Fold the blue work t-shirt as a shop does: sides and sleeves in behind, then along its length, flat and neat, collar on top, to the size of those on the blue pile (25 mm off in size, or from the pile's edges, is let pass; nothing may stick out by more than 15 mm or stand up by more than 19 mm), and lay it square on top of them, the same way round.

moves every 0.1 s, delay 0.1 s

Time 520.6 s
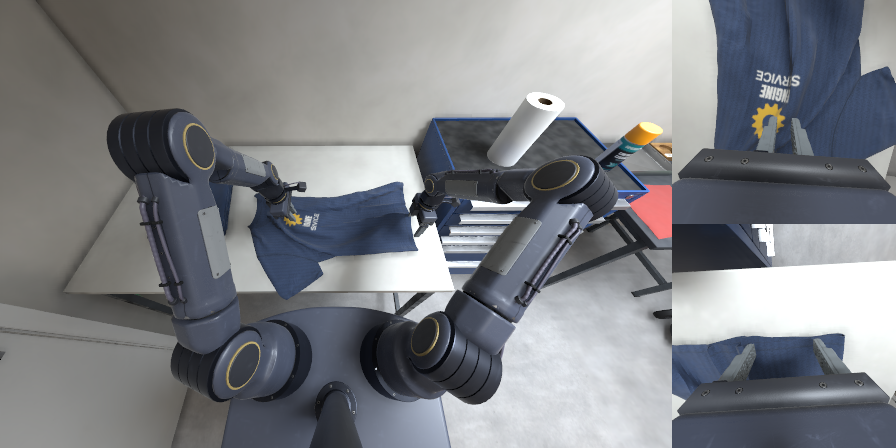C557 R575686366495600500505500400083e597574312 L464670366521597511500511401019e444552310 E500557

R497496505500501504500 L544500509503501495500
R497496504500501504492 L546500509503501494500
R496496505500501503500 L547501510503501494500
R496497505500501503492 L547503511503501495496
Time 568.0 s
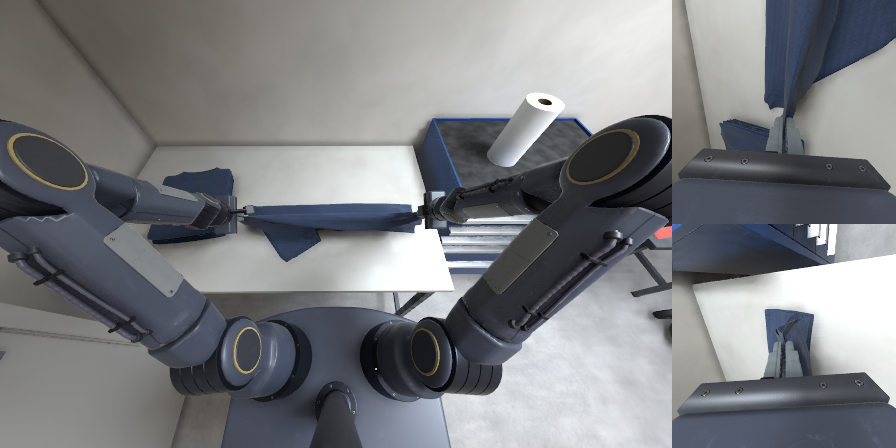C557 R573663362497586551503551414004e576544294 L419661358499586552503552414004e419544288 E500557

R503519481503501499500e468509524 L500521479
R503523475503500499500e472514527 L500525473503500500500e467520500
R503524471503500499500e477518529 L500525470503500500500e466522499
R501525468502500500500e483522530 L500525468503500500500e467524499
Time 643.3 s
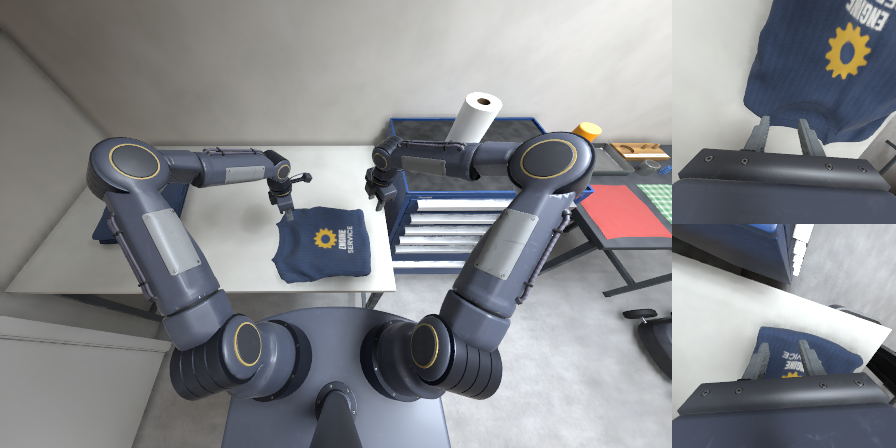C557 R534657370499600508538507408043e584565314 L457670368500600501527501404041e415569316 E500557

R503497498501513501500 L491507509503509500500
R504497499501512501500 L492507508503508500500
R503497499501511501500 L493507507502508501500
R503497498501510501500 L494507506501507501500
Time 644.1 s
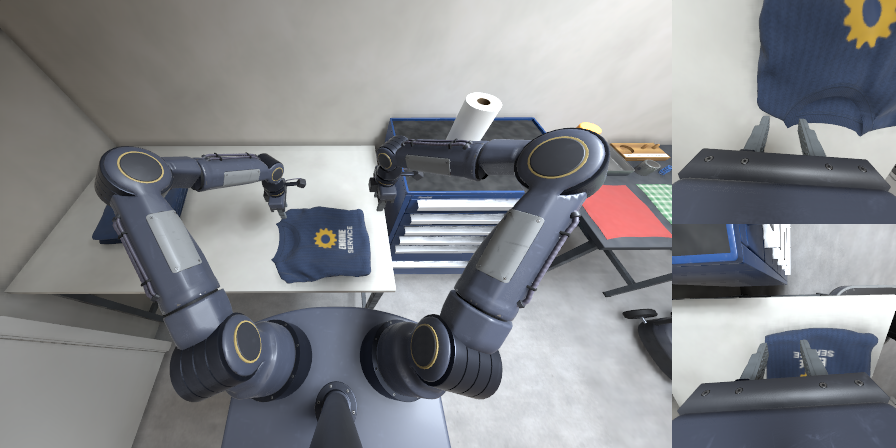C557 R537656369500600510506510401046e583561311 L451677375500600506504506400041e412575318 E500557

L499502501
hold
hold
hold
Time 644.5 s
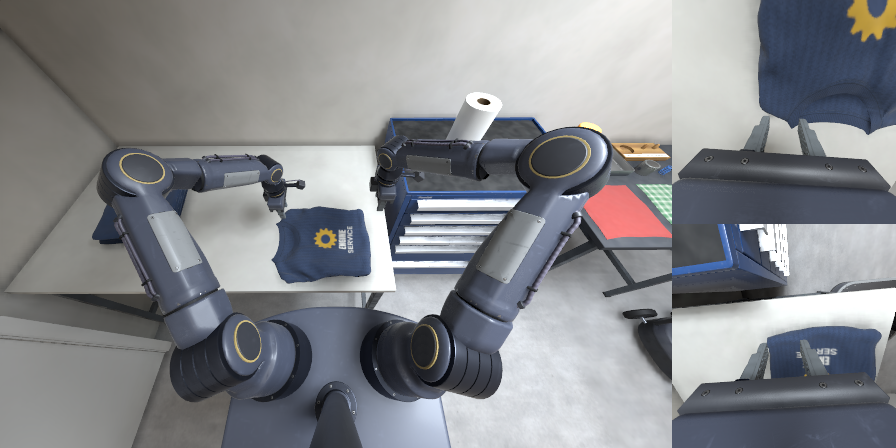C557 R537655369500599510500510401046e583560311 L450678376500600507500507400041e412576318 E500557

hold
hold
R501499498
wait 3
L499503499
L499507499499500500500e498509504
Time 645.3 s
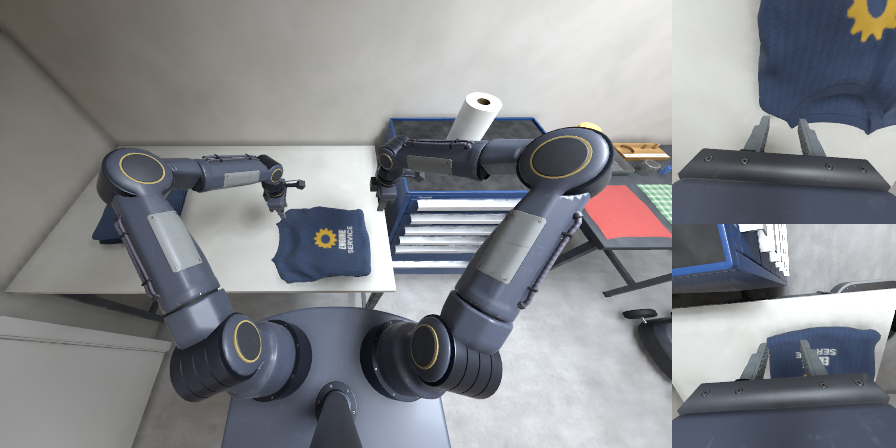C557 R537655369500599511501511401046e583560310 L450678376500600507500507400041e412576318 E500557

L498512498498500500500e498512505
L498514498498500500500e499513506
L497515498498500500500
L498516498498500500500
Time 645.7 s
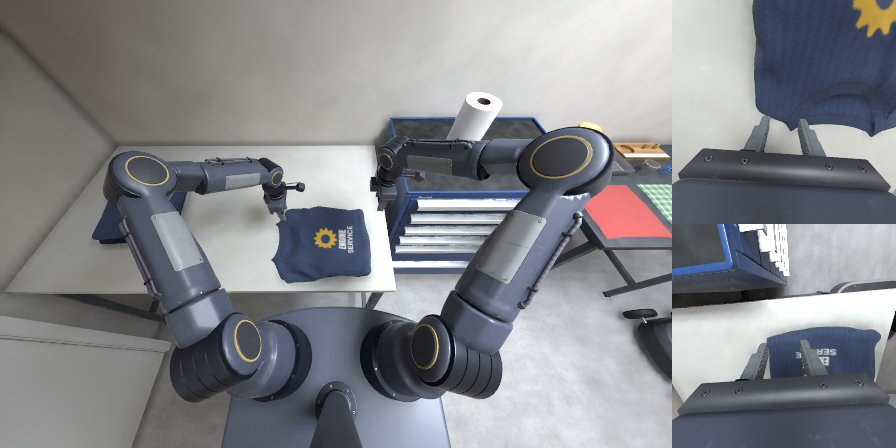C557 R537655369500599510501510401046e583560310 L450682376500600505500505400041e411580320 E500557

R500500499 L498516498497500500500
L499514498
L499512498498500500500
L500511498
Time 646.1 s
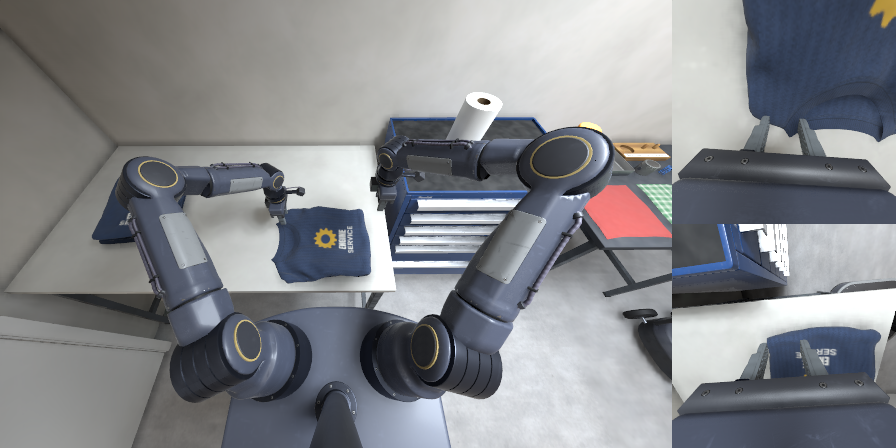C557 R537655369500599511500511401046e583560310 L449689375500600501500501400041e411585322 E500557

L500509499
L500506500
L500504499
L500503499
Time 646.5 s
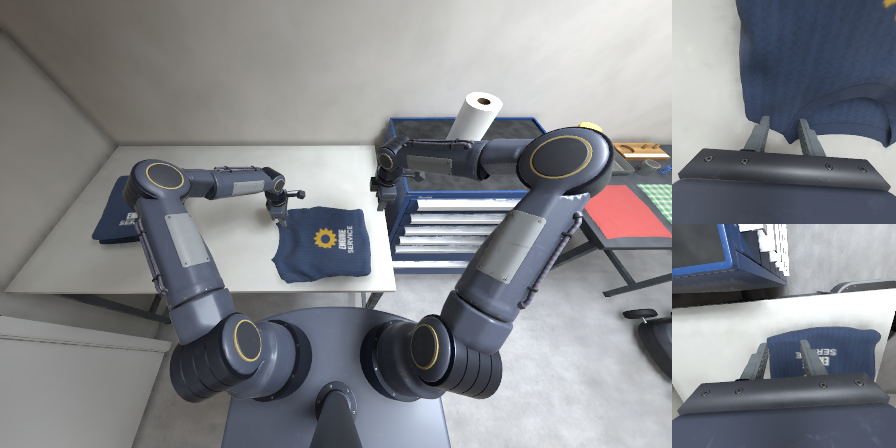C557 R537655369500599510501510401046e583560310 L449693375500600500500500400041e412587324 E500557

hold
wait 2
L500501499500500500495
hold
hold
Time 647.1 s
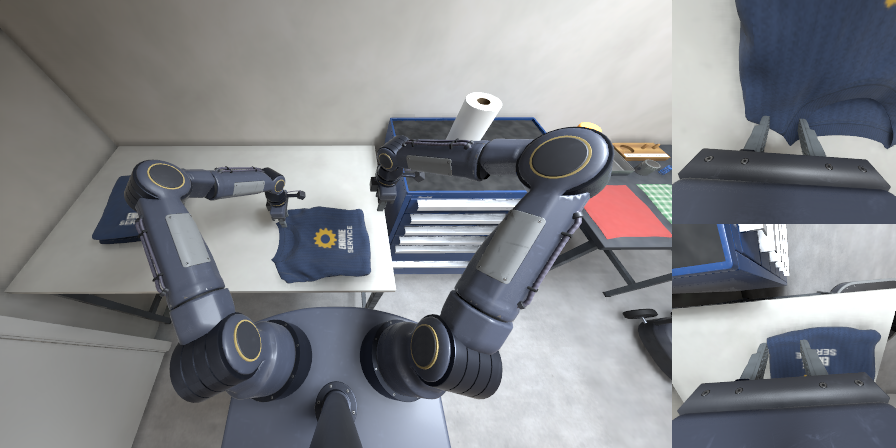C557 R537655369500599510501510401046e583560310 L449693375500600500500500400041e412588324 E500557

hold
L500501499500500501494
hold
hold
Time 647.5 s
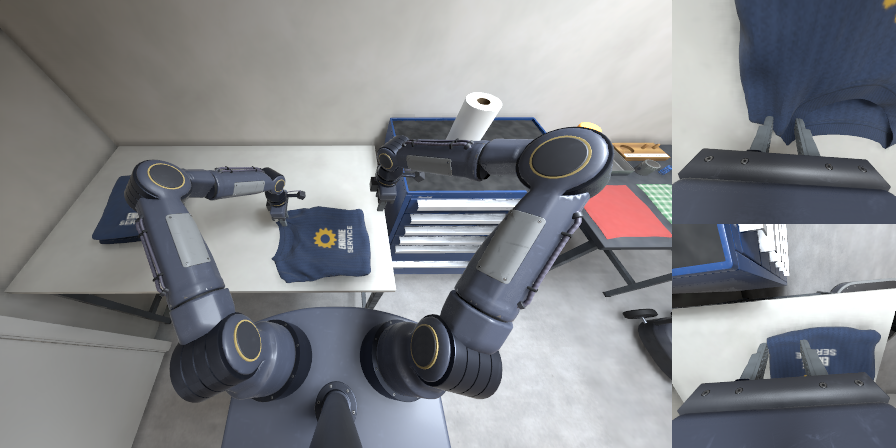C557 R537655369500599510501510401046e583560310 L449693375500600500500500400030e412588324 E500557

hold
L500502499500500500494
hold
hold
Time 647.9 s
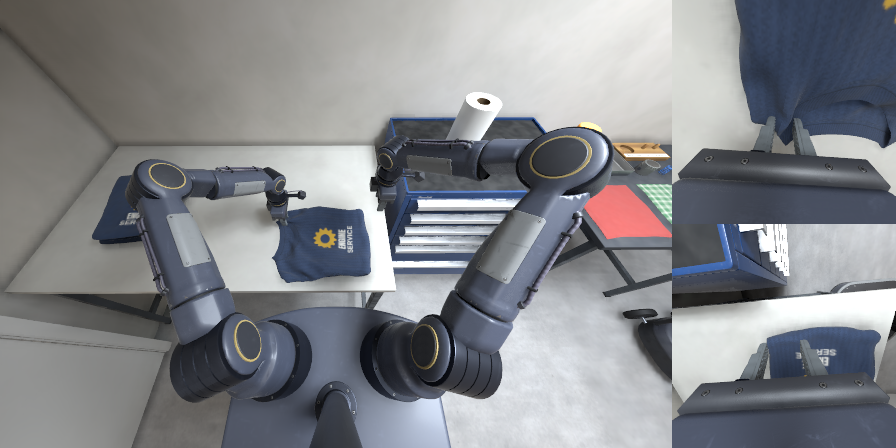C557 R537655369500599511501511401046e583560310 L449693375500600500500500400024e412588324 E500557

hold
L499501499500500500493
hold
hold
hold
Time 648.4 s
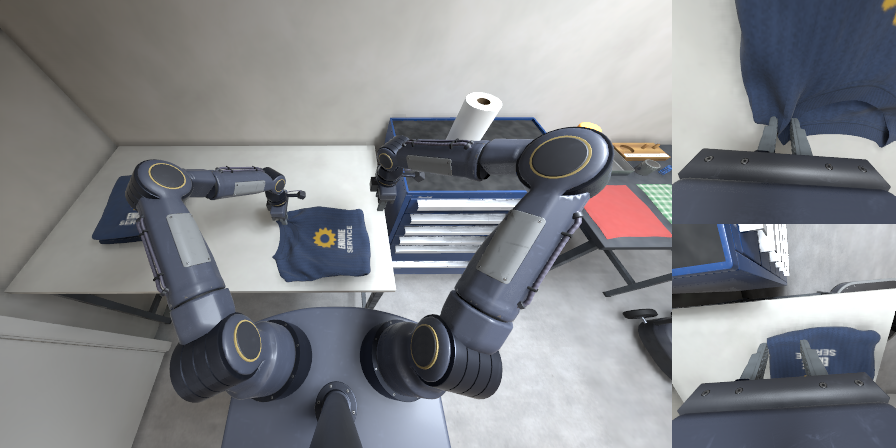C557 R537655369500599510501510401046e583560310 L449693375500600500500500400018e412588324 E500557

L500502499500500500493
hold
hold
hold
L500501498500500500494
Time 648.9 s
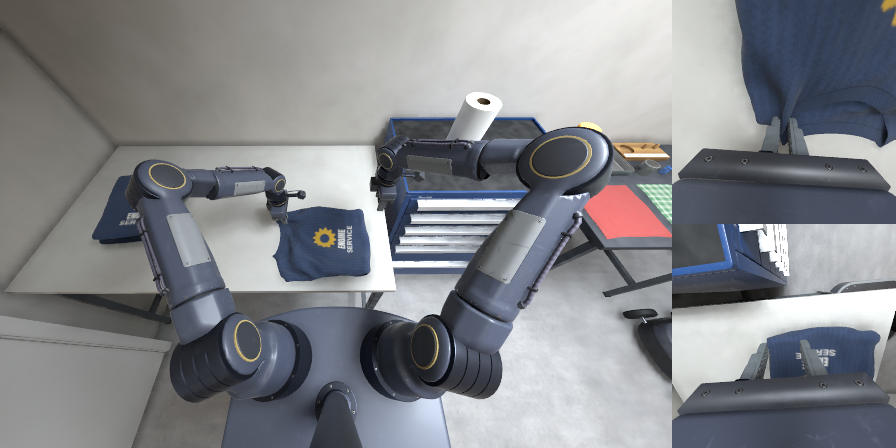C557 R537655369500599511501511401046e583560311 L449693376500600500500500400011e412588324 E500557

L500501498501500500494
hold
L499502498500500500500
hold
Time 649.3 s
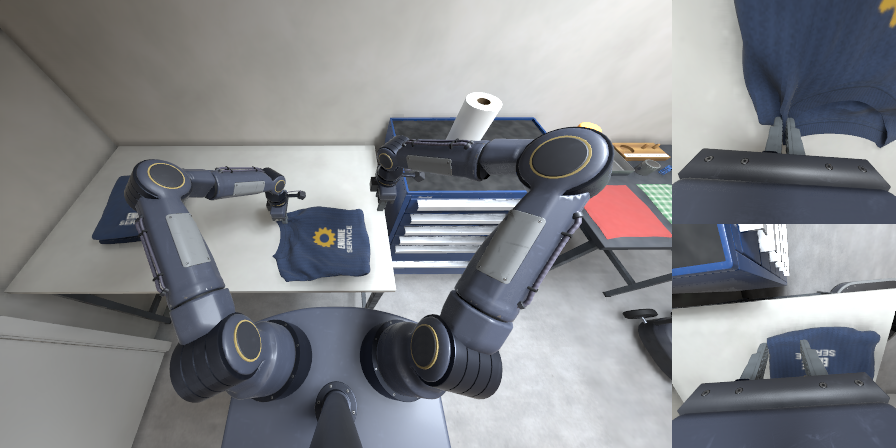C557 R537655369500599510501510401046e583560310 L449693375500600501500501400005e412587324 E500557

L500501499500500500490
hold
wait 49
L500496498
L501491498501500500500
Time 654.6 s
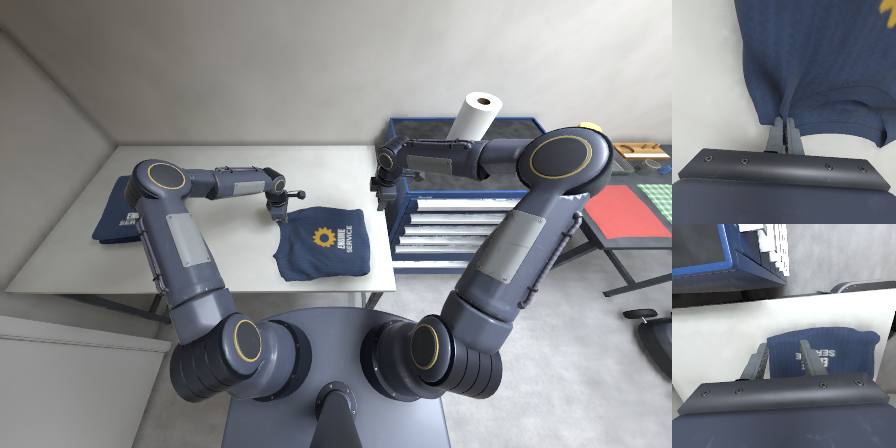C557 R537655369500599510501510401046e583560310 L449693375500600500500500400004e412587324 E500557

L502486498502500500500
L503483498503500500500
L502480498503500500500
L503478498503501500500
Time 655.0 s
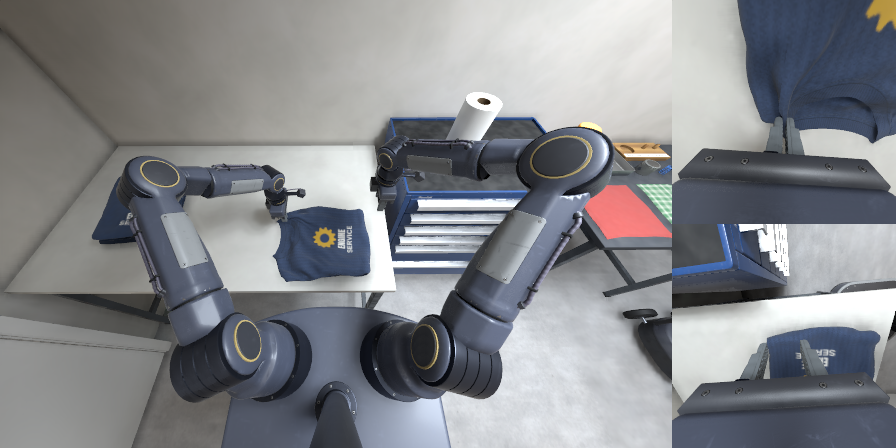C557 R537655369500599510501510401046e583560310 L449689375500600503501503400004e412583322 E500557

L503476498503501500500
L503475498504500500500e497486491
L503473498504500500500
L503471498504500500500
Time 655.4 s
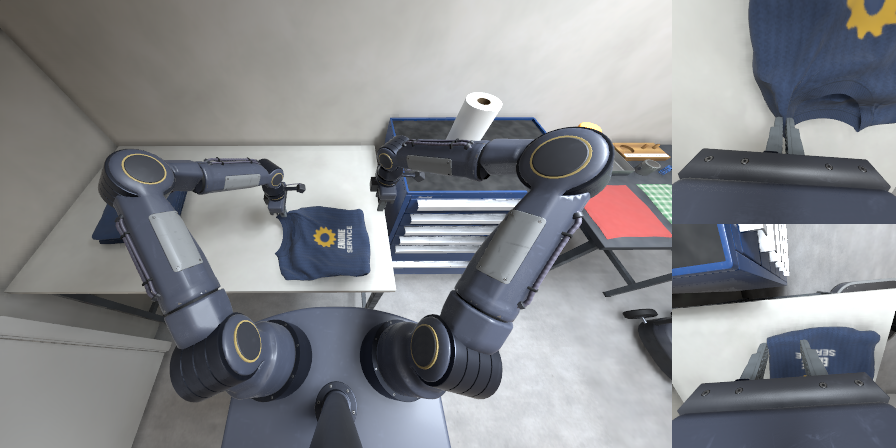C557 R537655369500599510501510401046e583560310 L450679375500600508500508400004e411576318 E500557

L504469498504500500500
L504468498505500500500
L504466497506500500500
L504464497507500500500
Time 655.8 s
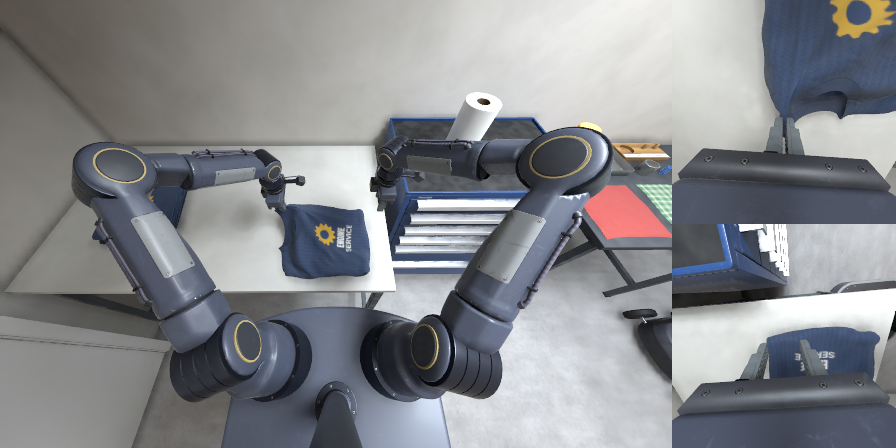C557 R537656369500599510501510401046e583560310 L452667374500599514500514401004e411568312 E500557

L505463497507500500500
L505463497507500500500
L506461497507500500500
L506461496507500500500
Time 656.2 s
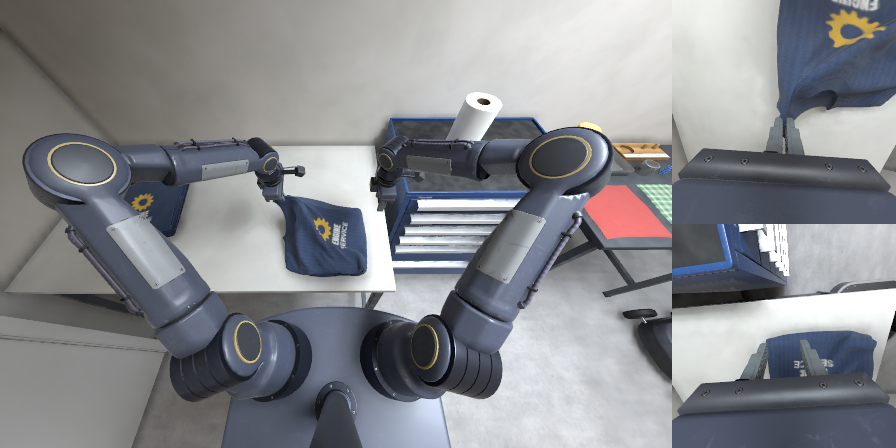C557 R537656369500599510501510401046e583560310 L454652373500597524500524403004e412558304 E500557

L505460497507500500500e500484478
L505460497508500500500
L504460497508500500500
L504457497508500500500
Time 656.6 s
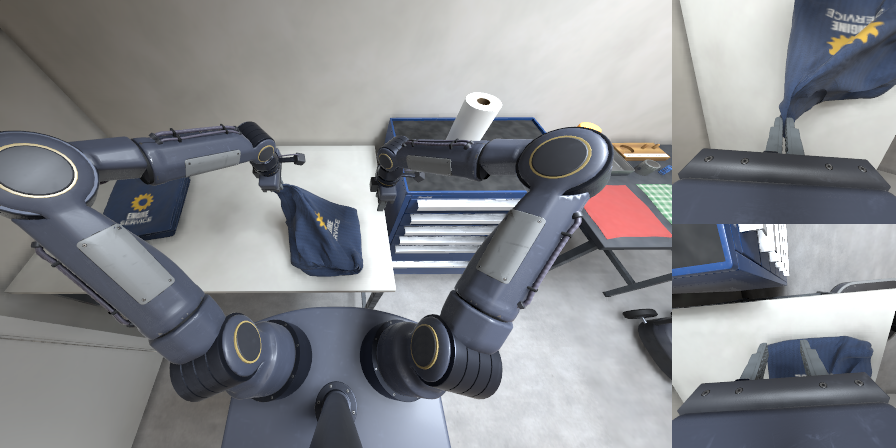C557 R537656369500599510501510401046e583560311 L456636372500594533500533406004e412551294 E500557

L503459496508500500500
L502459497508500500500
L502459497508500500500
L500459497508500500500
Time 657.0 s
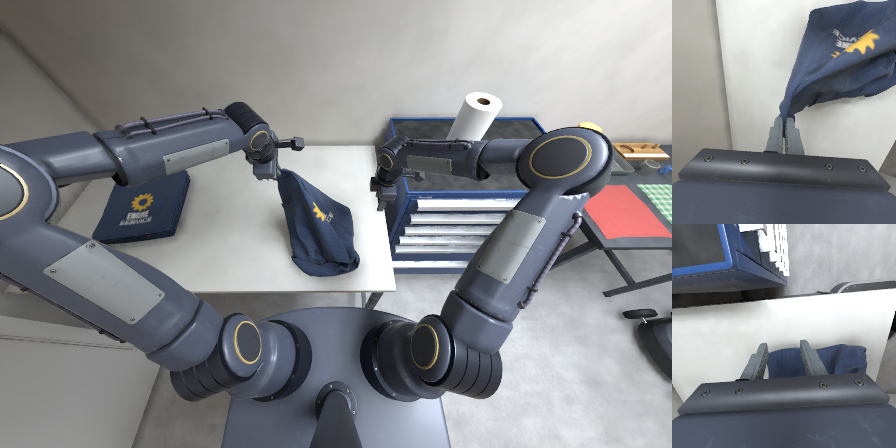C557 R537655369500599510501510401046e583560311 L457619371500590544500544410004e414544283 E500557

L499459497509500500500
L498460497509500500500
L497460497508500499500
L496461497508500499500
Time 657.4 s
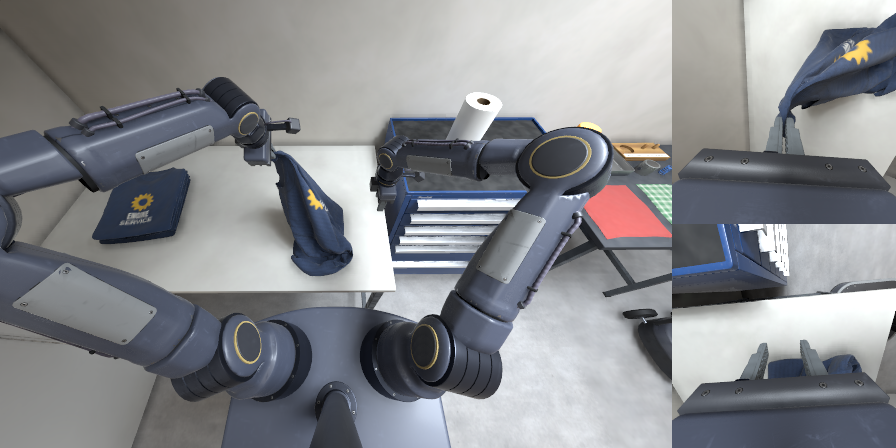C557 R537655369500599510501510401046e583560311 L457602370499584554500554416004e416540273 E500557

L496463497508500500500
L496464497508500500500
L495465497507500500500
L494467497507500500500
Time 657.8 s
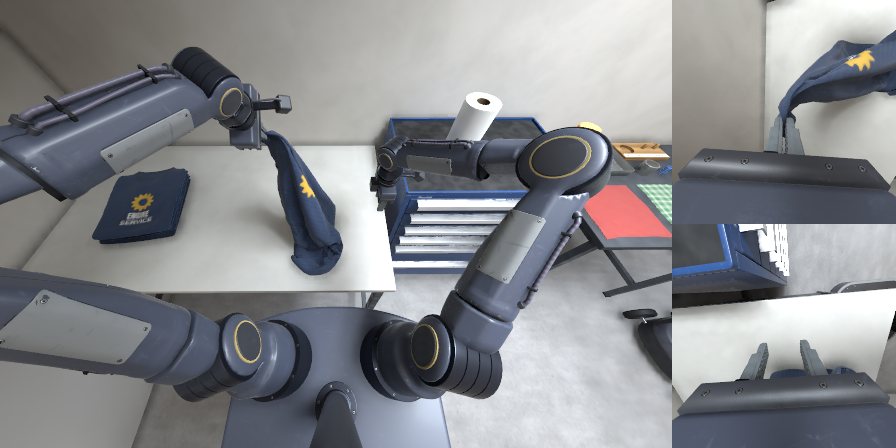C557 R537655369500599510501510401046e583560311 L455587370500577563500563423004e418537263 E500557

L494469498507500500500
L494470498507500500500
L494471498506500500500
L494473497506500500500
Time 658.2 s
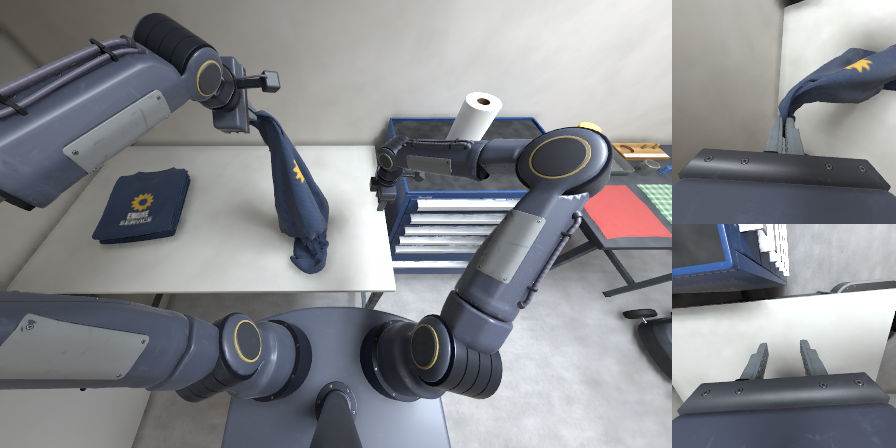C557 R537655369500599510501510401046e583561311 L453574369500571570500570429004e420536256 E500557

L495476497505500500500
L495477497505500500500
L495480498505500500500
L495482498505500500500
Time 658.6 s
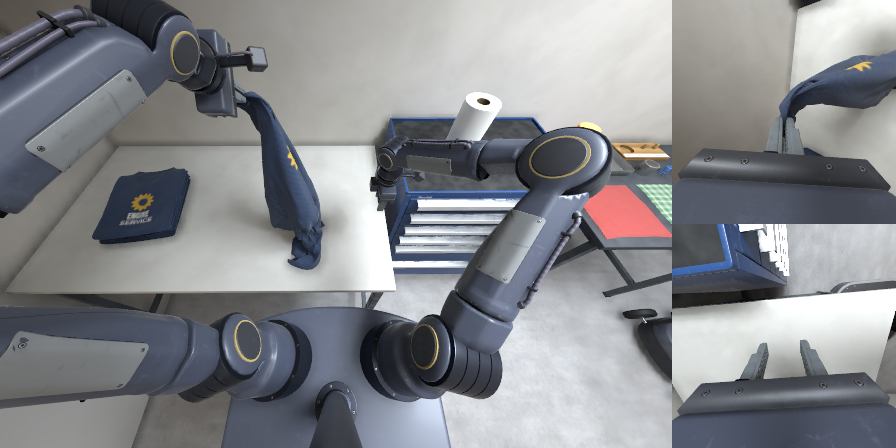C557 R537655369500599510501510401046e583561311 L451564368500566575500575434004e422535252 E500557

L496484498504500499500
L497487498
L498491499502500500500
hold
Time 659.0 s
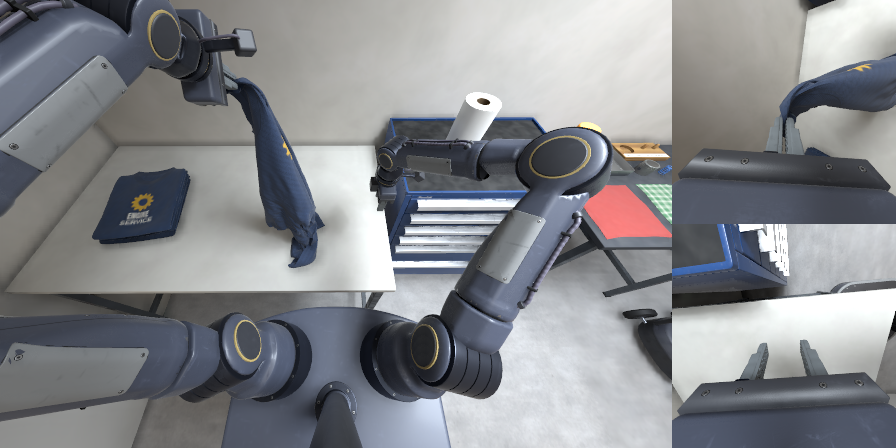C557 R537655369500599510501510401046e583561311 L449557368500562578500578438004e423535249 E500557

hold
hold
hold
hold
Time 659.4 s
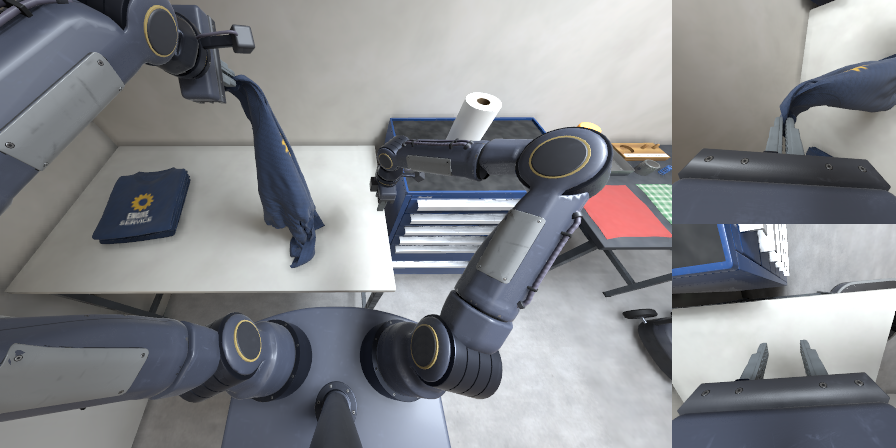C557 R537656369500599510501510401046e583561311 L449557368500561579500579439004e423535249 E500557

L500499498
hold
hold
hold
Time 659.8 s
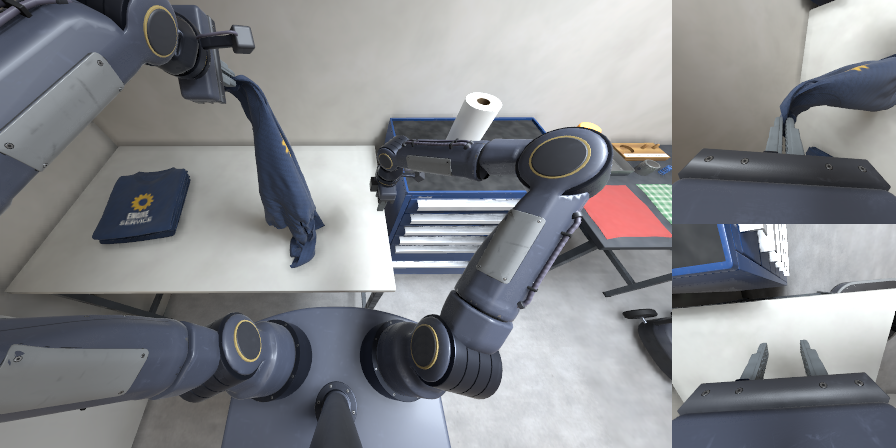C557 R537655369500599510501510401046e583561311 L449557368500561579500579439004e423535249 E500557

hold
hold
hold
hold
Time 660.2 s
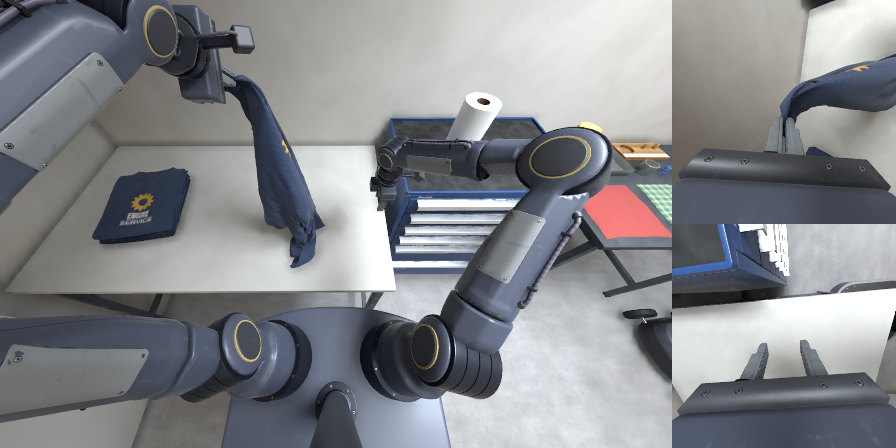C557 R537655369500599510501510401046e583561311 L449557368500561579500579439004e423535249 E500557

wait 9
R496500499500502501500
R491501499500504501500
R487503499500506501500
R484503499500507501500
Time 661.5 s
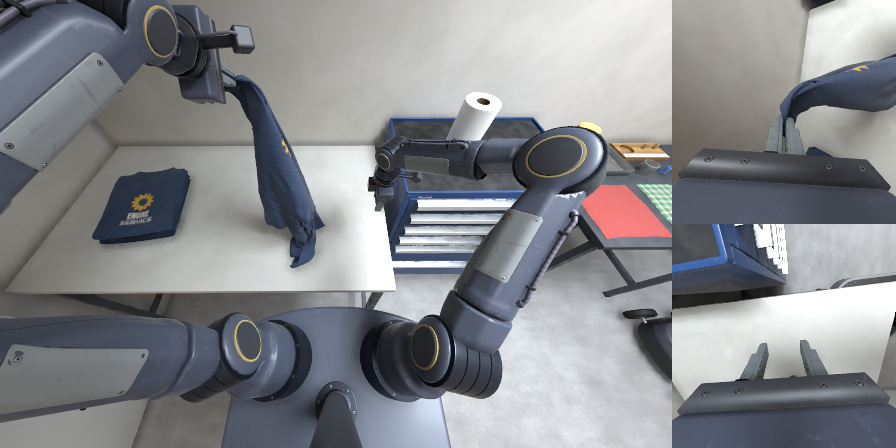C557 R535656369499599510497510401046e582561311 L449557368500561579500579439004e423535249 E500557

R482504499499509502500
R479505499499510502500
R479507500499511502500
R477508499500511503500
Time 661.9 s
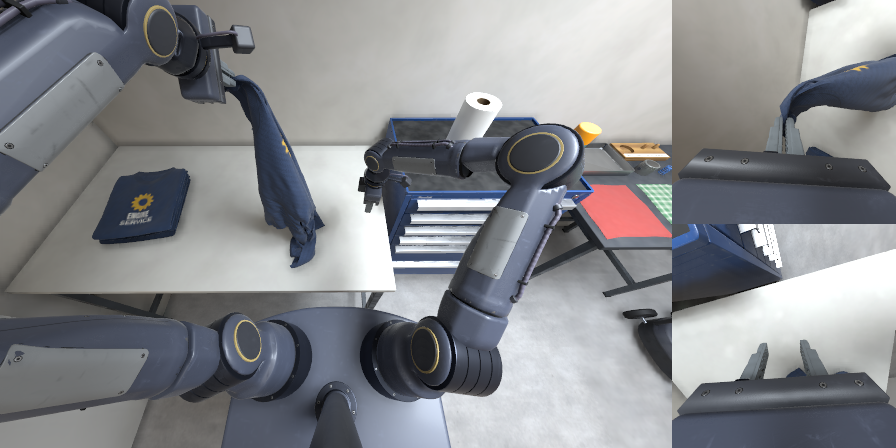C557 R527658369498600509484509402046e577562315 L449557368500561579500579439004e423535249 E500557

R475509499500513503500
R474509498499513503500e485508511
R474510498499514503500e484509512
R475511498499514503497
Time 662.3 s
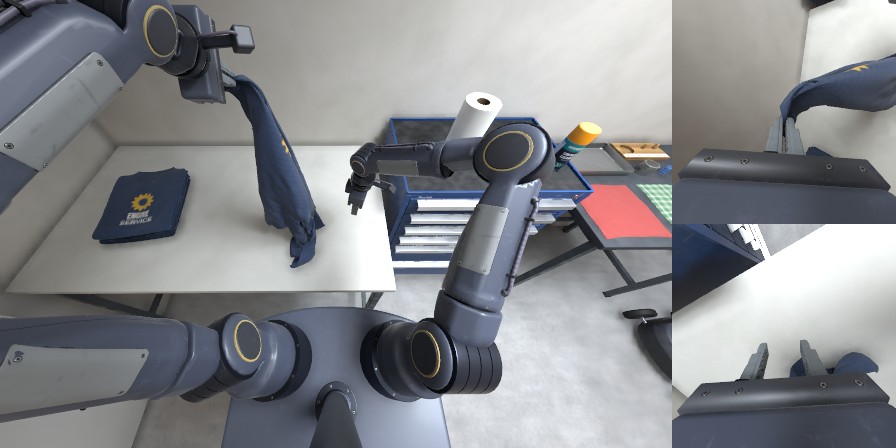C557 R517662369496600509465507406046e571564319 L449556368500561579500579439004e423535249 E500557

R475511498500514503500
R475512498500514503500
R477512498501513503500
R477513497501513504500
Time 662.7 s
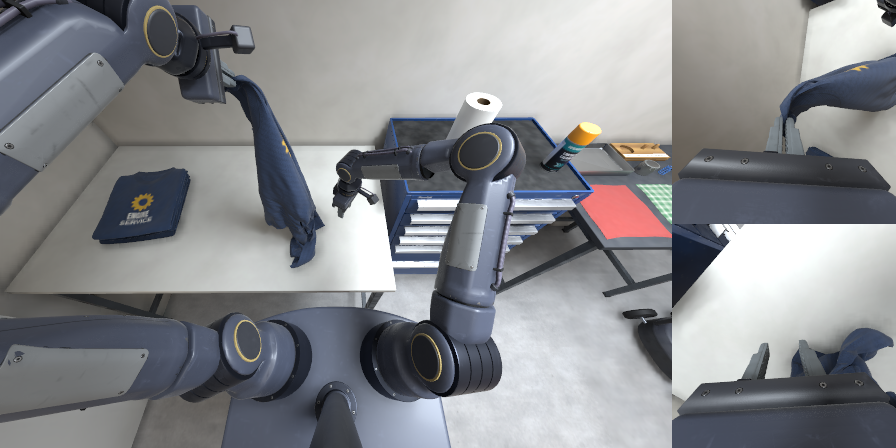C557 R506668369494599509447504416043e564567323 L449557368500561579500579439004e423535249 E500557

R479514497501512503500
R481514498501512503500
R482513498500511503500
R484511498500510503500
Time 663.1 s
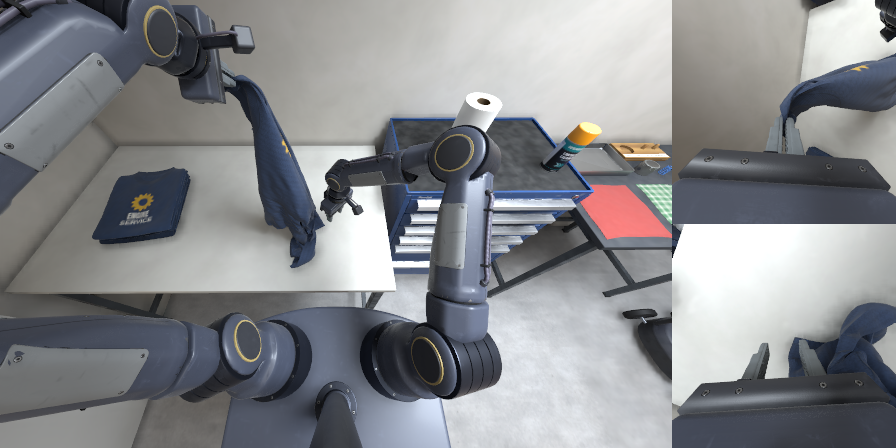C557 R498674368491599512432503426043e556569325 L449557368500561579500579439004e423535249 E500557

R487511498501509502500
R489510498501508502500
R491508498501506502500
R493506498500505502500
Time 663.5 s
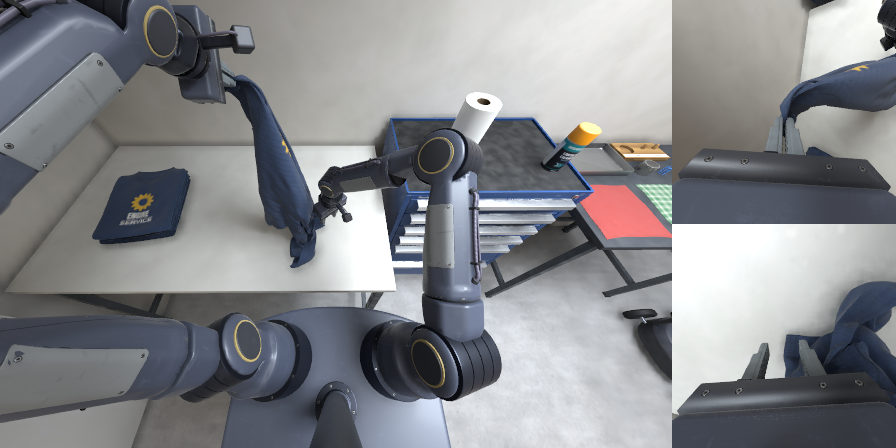C557 R492678368490599513424501435043e550571327 L449557368500561579500579439004e423535249 E500557

R496503498500503501500
R499501499
hold
hold
hold
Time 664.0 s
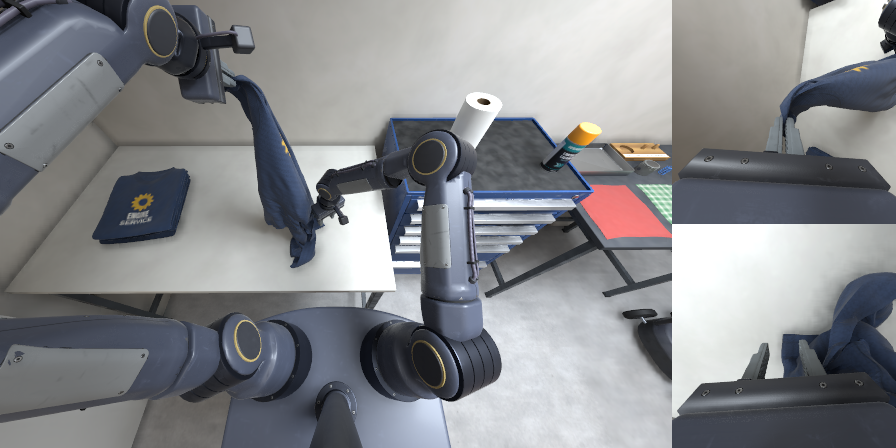C557 R491680368489598514421500438043e548572327 L449557368500561579500579439004e423535249 E500557

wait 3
R499502501499501499500
R497504502498502499500
R495507504498503498500
R494507505498503498497
R493510505497504498500
